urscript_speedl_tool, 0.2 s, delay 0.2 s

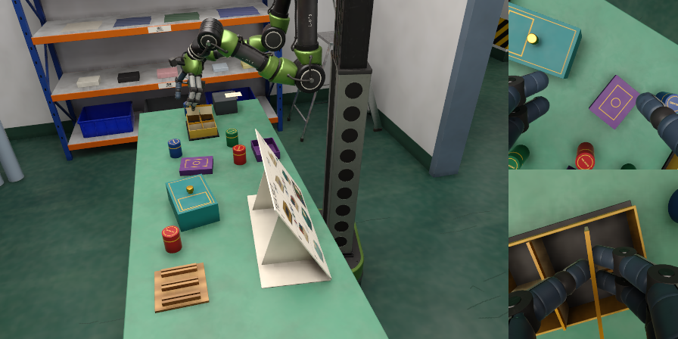R -314 764 1721, -18 98 6, -2 -6 100, 0, tips 0 -9 144, 12 6 146, -12 7 146. L -258 532 1270, -30 93 -23, -60 1 80, 72, tips 0 45 145, 12 -44 147, -12 -44 147. Base. Camera 867, -2 54 84, 100 5 0

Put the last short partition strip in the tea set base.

speedl(in_tool([-0.002, -0.008, 0.038, -0.04, 0.02, 0.00]), a=5) # right
rq_move(255) # right
set_thumb([0.000, 0.000, 0.000]) # right
set_index([0.000, 0.000, 0.000]) # right
set_middle([0.000, 0.000, 0.000]) # right
speedl(in_tool([0.000, 0.000, 0.000, 0.00, 0.00, 0.00]), a=5) # left
rq_move(110) # left
set_thumb([0.000, 0.000, 0.000]) # left
set_index([0.000, 0.000, 0.000]) # left
set_middle([0.000, 0.000, 0.000]) # left
set_base([0.000, 0.000, 0.00])
